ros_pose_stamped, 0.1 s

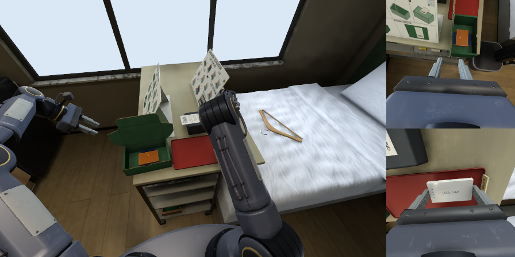R 595 -284 74, -1 0 -100, -3 -100 0, 104. L 601 301 220, 2 -61 -79, -100 -3 0, 40. Base. Head -12 47. Camera 53 -16 727, 67 -14 -73, -21 -98 0
right_pose: {position: {x: 0.5954, y: -0.2840, z: 0.0739}, orientation: {x: -1.000, y: 0.015, z: 0.003, w: 0.000}}
right_gripper: {position: 0.1045}
left_pose: {position: {x: 0.6013, y: 0.3006, z: 0.2201}, orientation: {x: 0.680, y: -0.659, z: 0.230, w: 0.224}}
left_gripper: {position: 0.0400}
base: {forward: 0.0000, left: 0.0000, turn_left: 0.000}
head: {pan: -0.210, tilt: 0.820}

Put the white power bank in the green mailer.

right_pose: {position: {x: 0.5820, y: -0.2395, z: 0.0898}, orientation: {x: -1.000, y: 0.010, z: 0.003, w: 0.000}}
right_gripper: {position: 0.0986}
left_pose: {position: {x: 0.6010, y: 0.3008, z: 0.2202}, orientation: {x: 0.680, y: -0.659, z: 0.231, w: 0.224}}
base: {forward: 0.0000, left: -0.0002, turn_left: 0.000}
